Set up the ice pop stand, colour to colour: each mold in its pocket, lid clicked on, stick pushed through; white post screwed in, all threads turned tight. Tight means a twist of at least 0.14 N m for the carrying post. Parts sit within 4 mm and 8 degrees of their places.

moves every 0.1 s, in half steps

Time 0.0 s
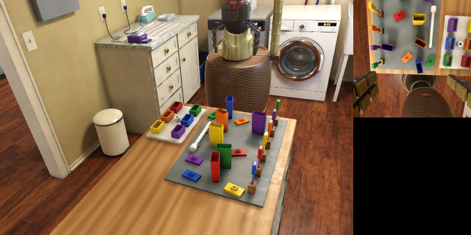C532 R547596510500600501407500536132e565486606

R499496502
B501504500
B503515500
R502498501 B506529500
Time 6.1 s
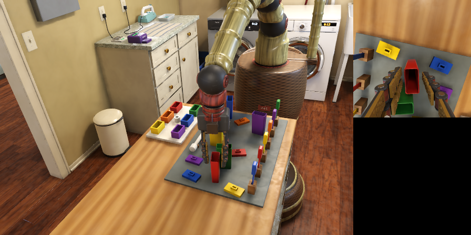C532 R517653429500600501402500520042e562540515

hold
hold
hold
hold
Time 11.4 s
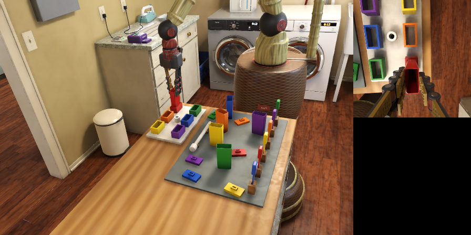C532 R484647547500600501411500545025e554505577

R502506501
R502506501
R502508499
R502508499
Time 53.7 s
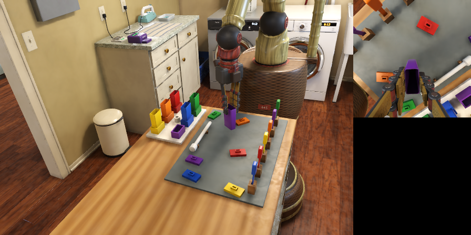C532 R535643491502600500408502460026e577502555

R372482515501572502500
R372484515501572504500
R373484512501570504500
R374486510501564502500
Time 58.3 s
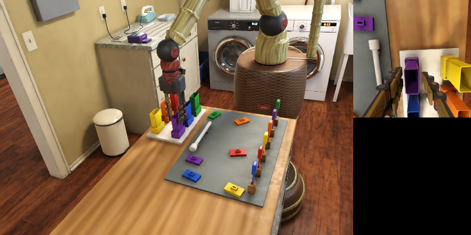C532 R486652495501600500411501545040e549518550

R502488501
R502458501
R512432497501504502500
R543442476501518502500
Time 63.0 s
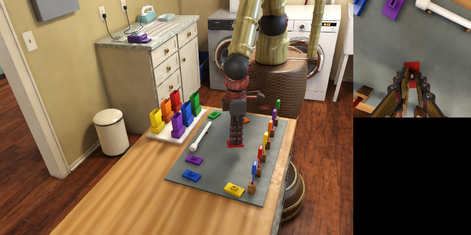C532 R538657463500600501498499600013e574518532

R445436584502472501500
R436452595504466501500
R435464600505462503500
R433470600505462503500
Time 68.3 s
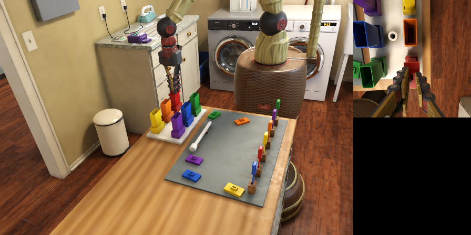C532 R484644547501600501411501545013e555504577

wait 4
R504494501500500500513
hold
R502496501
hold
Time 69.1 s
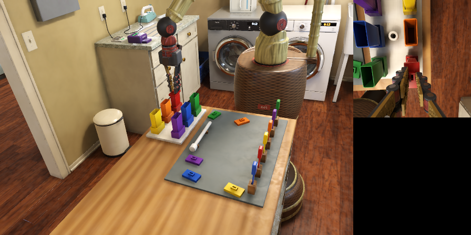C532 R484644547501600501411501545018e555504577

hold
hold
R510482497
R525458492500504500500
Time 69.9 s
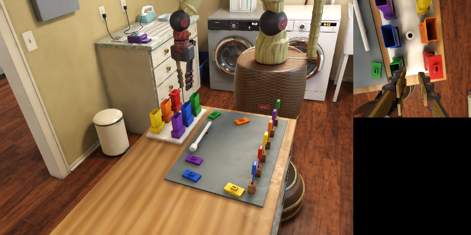C532 R500638539500600501418499557026e568498577

R604520448498532499500
R604520448499534498500
R606520448499534498500
R609520449498534499500
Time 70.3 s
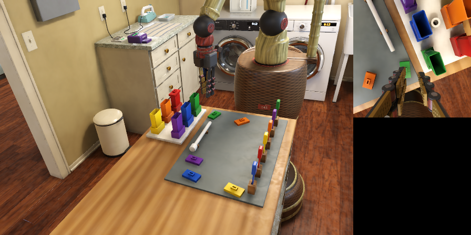C532 R522642527500600501434499575026e577496573

R609520449498534499500
R607522450498532499500
R600530449499530498500
R593546453499528498500
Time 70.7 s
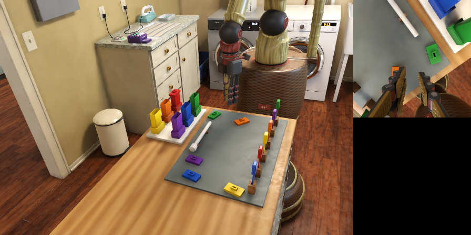C532 R543647517499600501452499588026e584497568

R571558465497520497500
R539560482497510497500
R514544496
R502520501498502499500
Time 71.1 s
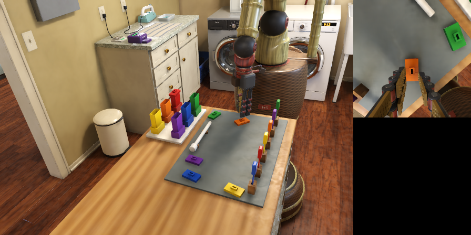C532 R555660511500600502463499593026e584502559

hold
hold
hold
hold
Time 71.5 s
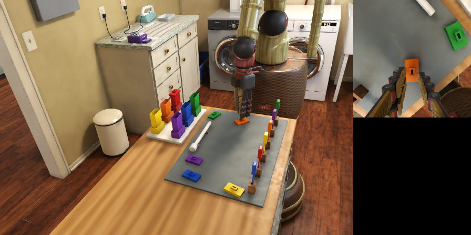C532 R555661511500600501464499593026e583502559

R498498501
R496500501
hold
hold
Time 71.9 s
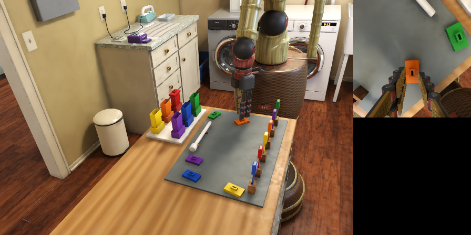C532 R555661511501600501464499593026e583502558

hold
R501512502
R501528502
R500530500500498500500
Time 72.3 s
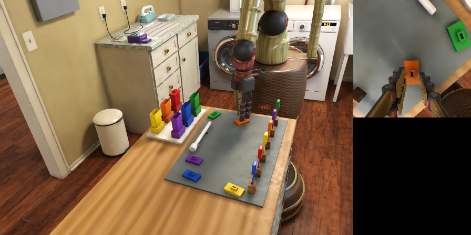C532 R555663511501600501464499593026e582504556

R498520501e486514479
Re490506486
R501500504
hold
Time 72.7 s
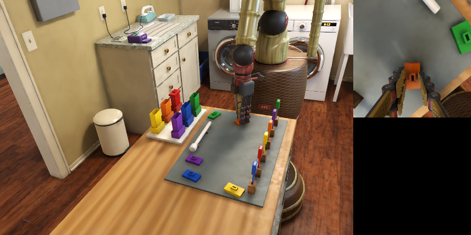C532 R555667511501600501463499593026e580506554

hold
R501496502500500500474
hold
hold
hold
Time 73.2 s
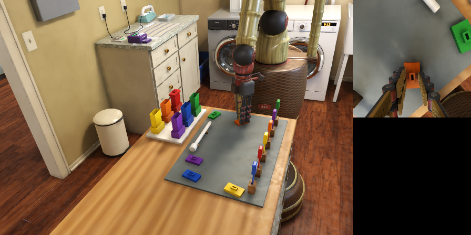C532 R555667511500600501463499593022e580506554

hold
hold
hold
hold
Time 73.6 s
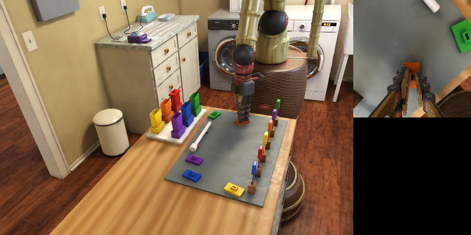C532 R555667511500600501463499593013e580506554

R499492502
R497460503
R491426504
R465404509501492502500
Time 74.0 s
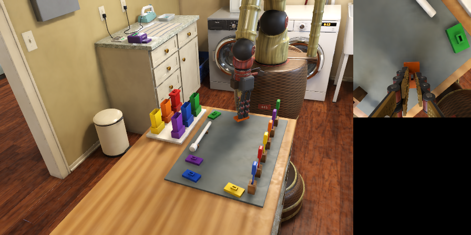C532 R554659511500600501463500593013e583501559

R434404515502482501500
R402424519503474503500
R382446522503470505500
R374464524503468505500
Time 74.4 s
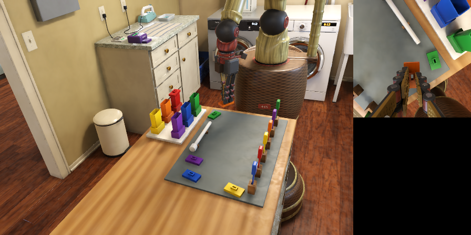C532 R535643515499600501447498585013e581496568

R373472527504466507500
R373476529504464507500
R373478529504464507500
R375478528502464508500
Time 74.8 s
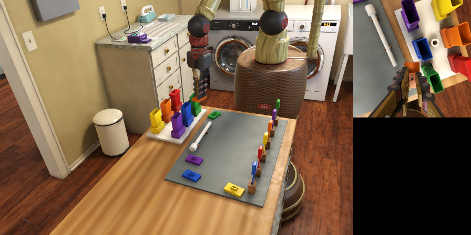C532 R508638520495600502427495568013e571498569

R375478526502466508500
R375484526502468508500
R380494523500472508500
R414518518500480506500
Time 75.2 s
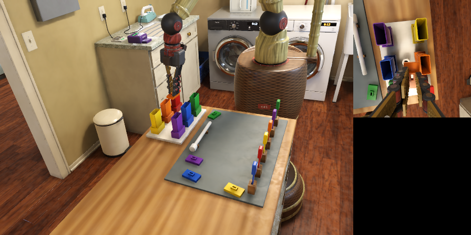C532 R481636525492600500413492549013e558503569

R449534511501490504500
R481526505501496504500
hold
hold
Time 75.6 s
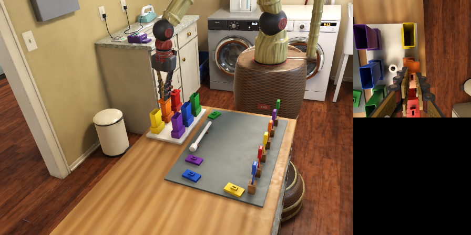C532 R474641526490599500411491545013e553506568

hold
hold
hold
R503502503
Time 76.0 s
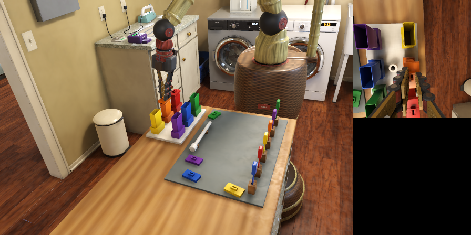C532 R474641526490599500411491545013e553506568

R507502504
R507502504
R502500501
R500500500
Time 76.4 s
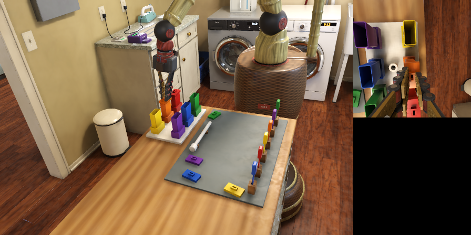C532 R474642527490599500411491545013e553507568

R498498499
R498498499
R501500502500500500500
R503502503500500494500
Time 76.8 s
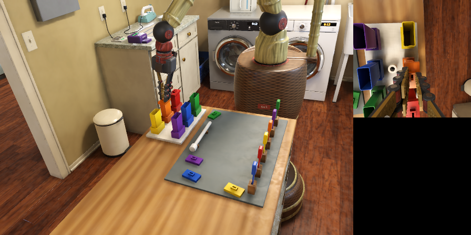C532 R473643526490599500411491545013e552507568

R502502501501500487500
R501502502500500485500
R498502501501500487500
R502508501500500492500
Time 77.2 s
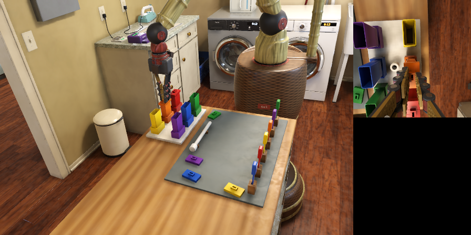C532 R473644527499600501411499545013e547510567

R505516503
R507522504
R507526504
hold
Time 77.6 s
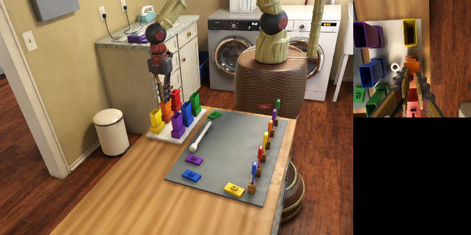C532 R473644527501600500411500545013e546511567

R505522503
R503512503
R502500501
R502496501
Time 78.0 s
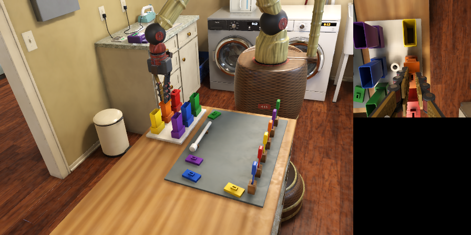C532 R473644527501600501411501545013e546511567

hold
hold
R503498503501500502513
hold
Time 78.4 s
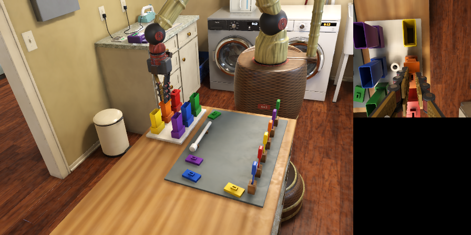C532 R473644527501600501411501545013e546511567

hold
R502498501
hold
hold
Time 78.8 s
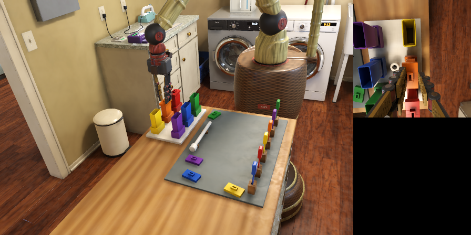C532 R473644527501600501411501545026e546511567

R509482494500498500500
R515456479500494500500
R527450452499486502500
R545472418499478502500
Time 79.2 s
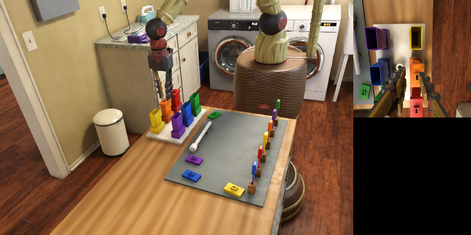C532 R476638521500600500408500540026e550508566

R556498397500470500500
R556510390499464498500
R554514391499462498500
R557516394500460500500
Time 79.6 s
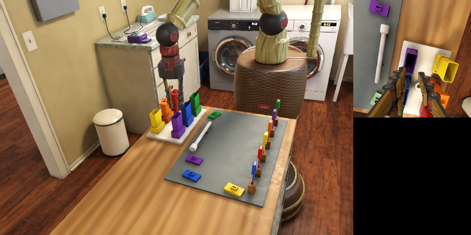C532 R487640498501600501401500516026e554511554

R557514394498460501500
R559512394498458501500
R557514392498458499500
R556514390498456499500
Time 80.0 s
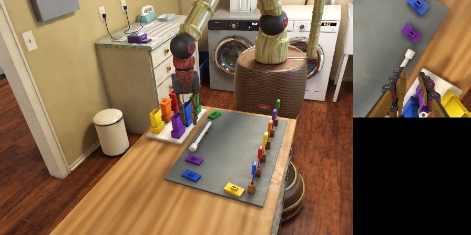C532 R498643477500600502401500488026e557517541

R555514393498456501500
R557514392498458501500
R557514394498458499500
R557514394498458499500
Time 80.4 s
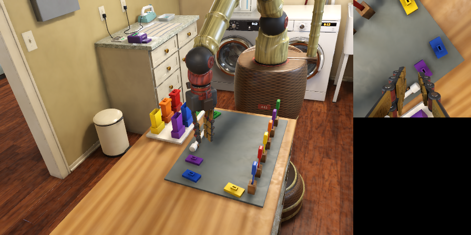C532 R511647450500600502412501453026e561526527

R555516395498460501500
R555514393496464501500
R555518395496466499500
R552526400498468499500
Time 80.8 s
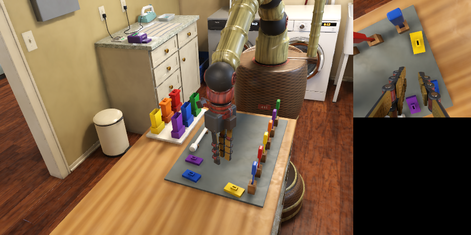C532 R523652426500600501429501430026e565539513

R541538419498474501500
R526546450498484501500
R511536480
R501514498
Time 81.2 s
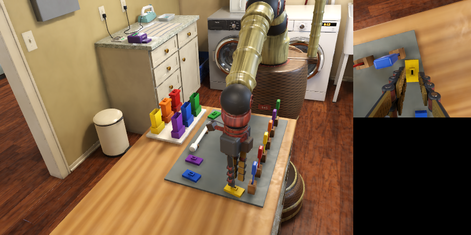C532 R530661412500600502439501421026e568553504

R497498505
hold
hold
hold
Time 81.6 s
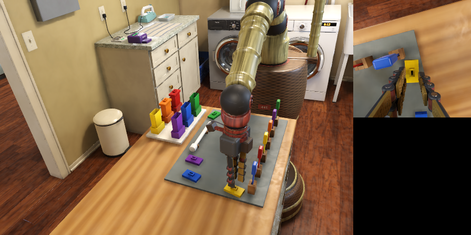C532 R530661413500600501438501421026e568553504

R499514502
R499530504
R499532504
R499518502
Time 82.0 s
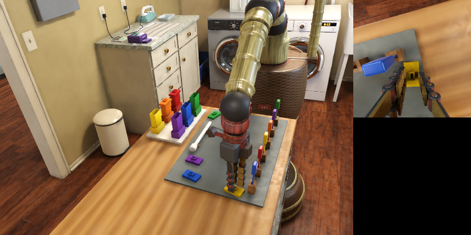C532 R530667413500600501438501421026e567557503

R501506504
hold
hold
hold
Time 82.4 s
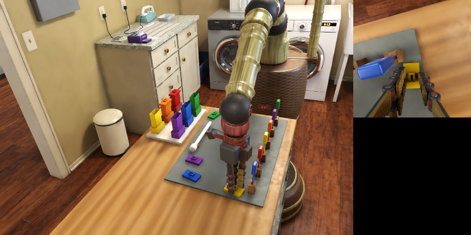C532 R530668413500600501438501421026e567557503

hold
hold
R499496504
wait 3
R501496504498500501474
hold
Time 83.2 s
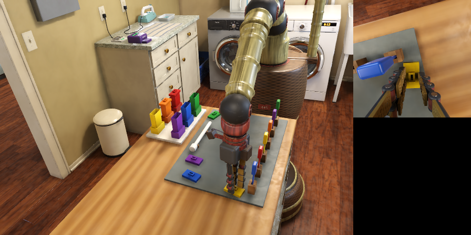C532 R530668413500600500438500421026e567556503

hold
hold
hold
hold
